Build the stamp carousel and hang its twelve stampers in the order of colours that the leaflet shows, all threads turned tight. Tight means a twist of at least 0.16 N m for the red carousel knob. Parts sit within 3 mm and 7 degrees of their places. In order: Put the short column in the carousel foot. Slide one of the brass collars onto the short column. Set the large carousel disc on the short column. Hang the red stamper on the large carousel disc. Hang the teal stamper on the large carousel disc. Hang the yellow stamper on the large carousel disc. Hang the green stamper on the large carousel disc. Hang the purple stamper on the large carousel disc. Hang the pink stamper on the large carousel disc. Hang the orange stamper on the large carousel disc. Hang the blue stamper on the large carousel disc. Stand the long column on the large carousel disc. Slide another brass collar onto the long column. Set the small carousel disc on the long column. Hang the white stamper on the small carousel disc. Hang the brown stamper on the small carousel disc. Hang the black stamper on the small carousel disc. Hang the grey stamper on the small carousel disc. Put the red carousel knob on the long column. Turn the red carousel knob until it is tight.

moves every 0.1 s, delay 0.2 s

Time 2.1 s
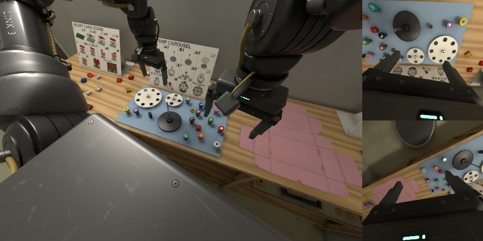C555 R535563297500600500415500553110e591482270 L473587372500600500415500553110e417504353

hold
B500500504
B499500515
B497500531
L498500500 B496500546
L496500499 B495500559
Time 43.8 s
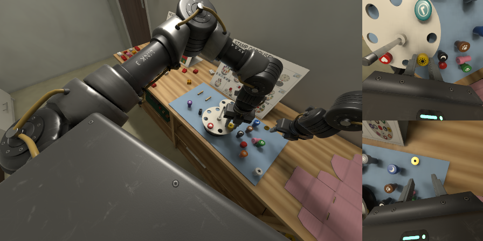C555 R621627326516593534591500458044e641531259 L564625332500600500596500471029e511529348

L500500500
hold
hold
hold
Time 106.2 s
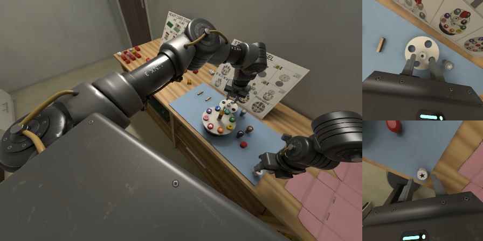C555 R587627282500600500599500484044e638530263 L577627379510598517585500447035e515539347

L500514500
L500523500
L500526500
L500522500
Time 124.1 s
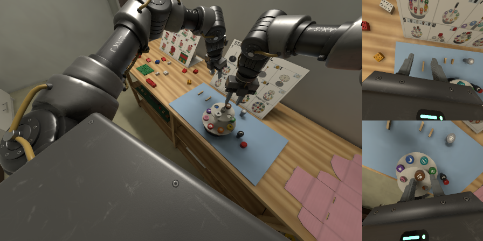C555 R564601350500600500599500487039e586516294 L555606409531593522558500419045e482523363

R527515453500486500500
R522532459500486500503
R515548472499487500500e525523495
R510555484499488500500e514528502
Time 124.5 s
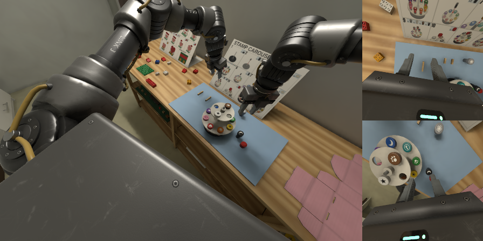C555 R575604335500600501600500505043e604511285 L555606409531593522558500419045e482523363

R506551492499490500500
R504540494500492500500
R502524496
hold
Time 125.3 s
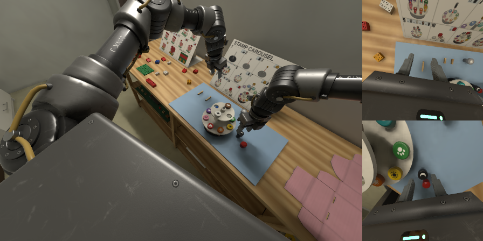C555 R580627328500600500598500522043e612525286 L555606409531593522558500419045e482523363

R501506500
R501513500500499500500
R500519500
R500519500
R500513500
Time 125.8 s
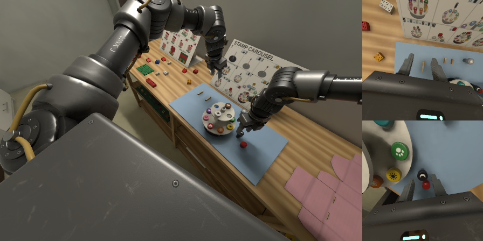C555 R580629328500600500597500522043e612527286 L555606409531593522558500419045e482523363

R500507499
hold
R500501499
hold
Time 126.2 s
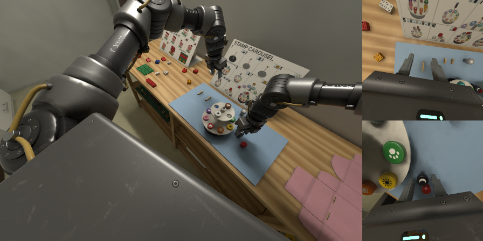C555 R580635328500600500597500523043e611531287 L555606409531593522558500419045e482523363

R500500500500500500483
hold
hold
R500500500
hold
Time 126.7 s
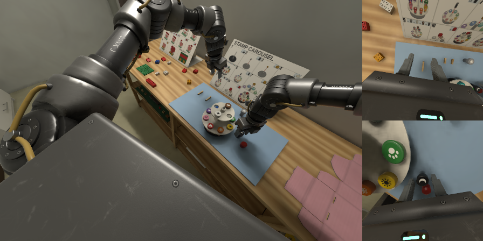C555 R580635328500600500597500523037e611531287 L555606409531593522558500419045e482523363

R500500500500500500495
R500500500500500500495
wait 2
R499487500
R498472501500501500500
R493454504500502500500
R487445506500504500500
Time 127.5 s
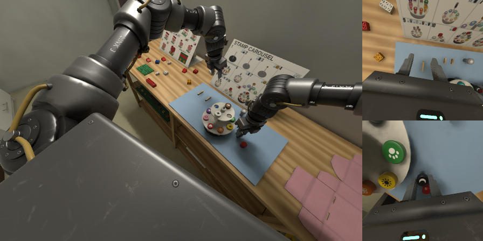C555 R580634328500600500597500523029e611530287 L555606409531593522558500419045e482523363

R483439508500505500500
R480441509499505500500e480461497
R474445513499505500500e473465501
R467453516500506500500e466472505
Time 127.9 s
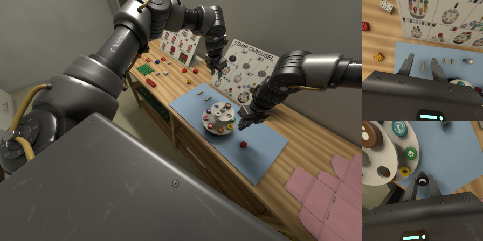C555 R576615330500600501598500519029e609518285 L555606409531593522558500419045e482523363

R465470517500505500500
R468486516500504500500
R480497510
hold
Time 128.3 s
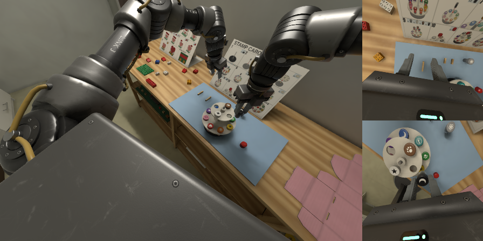C555 R565597335500600500599500512029e598507286 L555606409531593522558500419045e482523363

R499501500
hold
R500500500
hold
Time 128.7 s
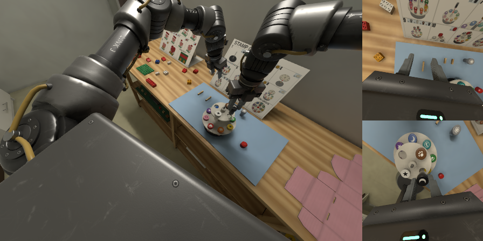C555 R560596337500600500600500510029e593507288 L555606409531593522558500419045e482523363

hold
R500508500
R500515500
R500519499
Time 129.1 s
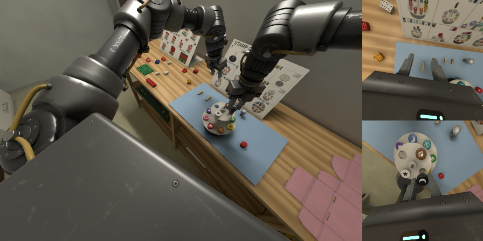C555 R560596338500600500600500510029e593507288 L555606409531593522558500419045e482523363

R500516500
R500517500
R500519500
R500517499
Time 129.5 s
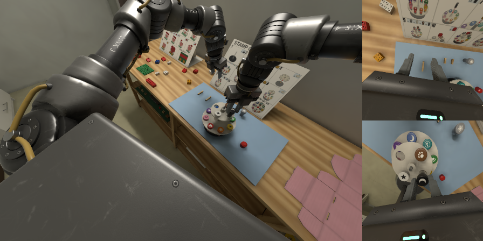C555 R560602337500600500600500510029e593511289 L555606409531593522558500419045e482523363

R500511500500500500510
R500505500500500500508
hold
hold
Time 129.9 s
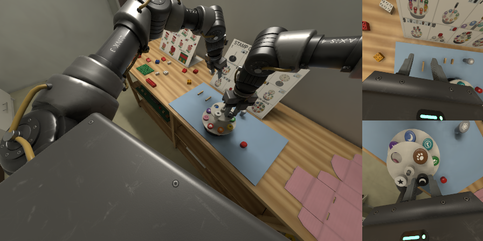C555 R560608338500600500600500510031e594515291 L555606409531593522558500419045e482523363

hold
hold
R500489499
R502480497 L501500498
R508479485 L508503489
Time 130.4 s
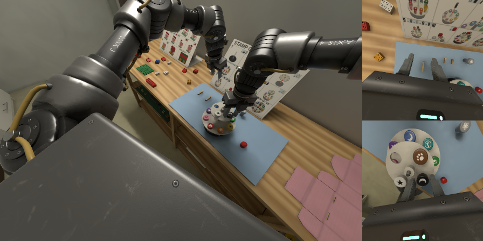C555 R560609338500600500600500510037e594515291 L555606409531593522558500419045e482523363

R517491472500500500503 L517508479
R523507462 L529514466
R526520459500500500504e538505482 L536519458
R525527458e537510483 L540521453
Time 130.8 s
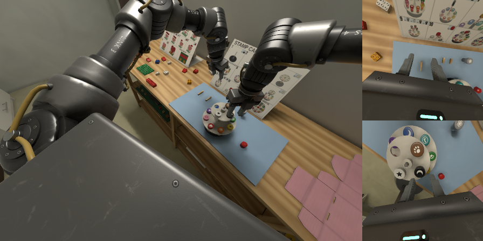C555 R563603333500600500600500510037e599511287 L558607406531593522558500419045e484524362

R524528458e536513483 L540521453
R523527459e534515483 L539521454
R523527461e531516483 L539521454
R520523467e525514485 L539522453
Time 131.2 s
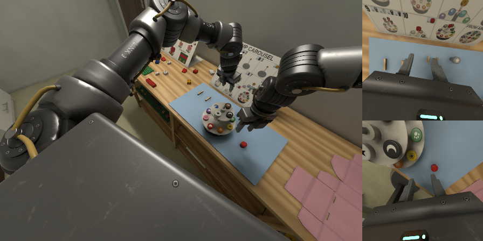C555 R572611317500600501600500510041e613514281 L572615389530593522558500419045e495528358

R515518474499500500503 L538520455
R508510485 L533518460
L526513469
R500501500500500500500 L514508482
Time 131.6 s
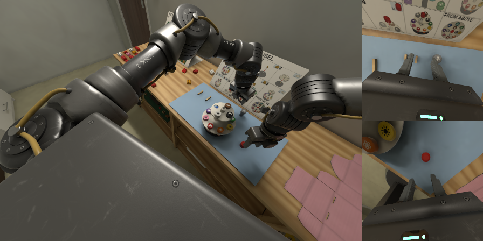C555 R580620305500600500600500510041e623520275 L587623372530593522558500419045e509534351

L506504493
L500501500
hold
hold
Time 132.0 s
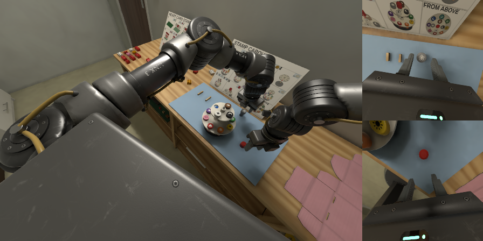C555 R581622303500600500600500510044e624521275 L594627364530593522558500419045e516538345

hold
L500506500
L500513501
L500518501
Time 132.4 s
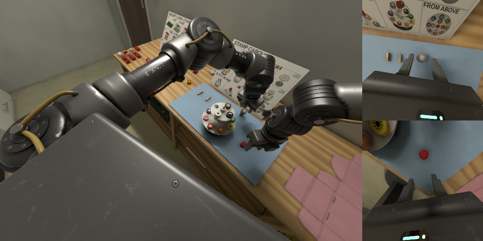C555 R581622303500600500600500510044e624521275 L594627364531593522558500419045e516538345

L500517500500501500500
L500513499
L500507500
hold
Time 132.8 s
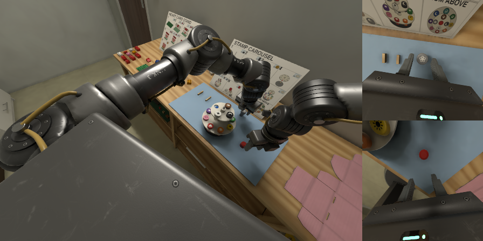C555 R581622303500600500600500510044e624521274 L594633364531593522558500418045e517542345

L500501500
hold
L500500500500500500481
hold
hold
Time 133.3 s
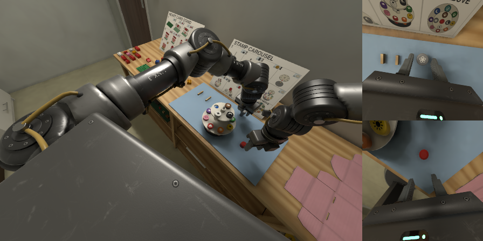C555 R581622303500600500600500510044e624521274 L594635364531593522558500418045e517543345

hold
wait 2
L499500499500500500495
hold
hold
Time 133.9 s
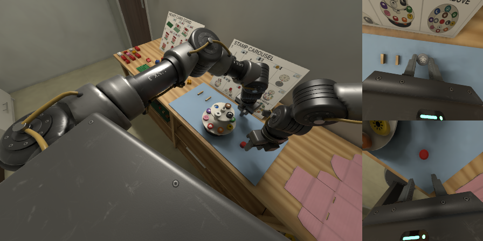C555 R581622303500600500600500510044e624521274 L594635364531593522558500418029e517543345

L500500500
hold
L500498500
L500487500e500486499
L500472500e496476501
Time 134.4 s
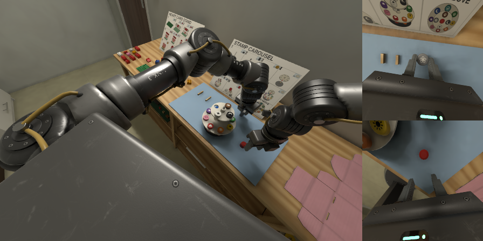C555 R581622303500600500600500510044e624521274 L594635364531593522558500418029e517543345

L497454499500501500500
L492443498500503500500
L482440496500508500500
L471444494500513500500
